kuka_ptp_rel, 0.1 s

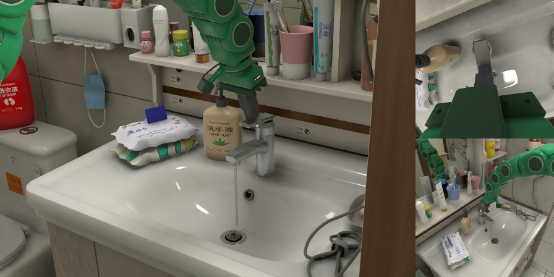R joints 14 12 -5 21 11 13 -5, 782 -110 955, 34 -5 -94, -14 -99 1, 0. Camera -222 -744 1416, 73 55 -40, 59 -81 -4

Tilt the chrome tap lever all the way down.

PTP_REL {A1 -0.04, A2 0.06, A3 0.01, A4 0.05, A5 0.01, A6 -0.12, A7 -0.01}
GRIP(0.2)
